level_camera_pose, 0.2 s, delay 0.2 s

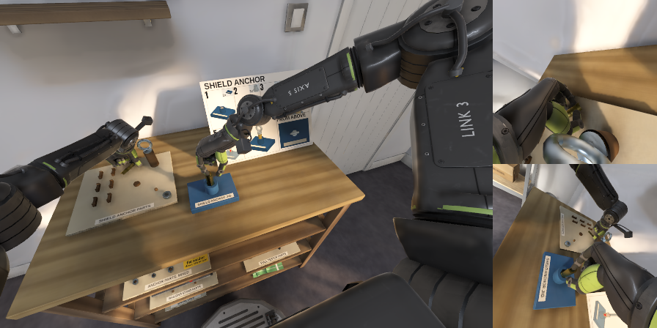R -99 389 353, -7 100 -4, -100 -7 5, 8, tips 15 30 125, 15 63 126, 7 44 74, -10 40 66, -21 39 60. L -432 493 485, 3 100 7, 91 0 -41, 4, tips 18 -31 107, 18 -58 109, 7 -43 69, -10 -40 61, -21 -39 55. Base. Camera 498, 0 71 70, 100 0 0
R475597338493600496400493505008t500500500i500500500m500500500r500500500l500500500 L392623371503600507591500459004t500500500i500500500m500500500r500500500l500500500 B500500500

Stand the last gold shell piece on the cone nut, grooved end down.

R475597338493600496400493505009t500499500i499502500 L392623371503600506591500459000t500497497i501507496m500500496r500500497l500500498
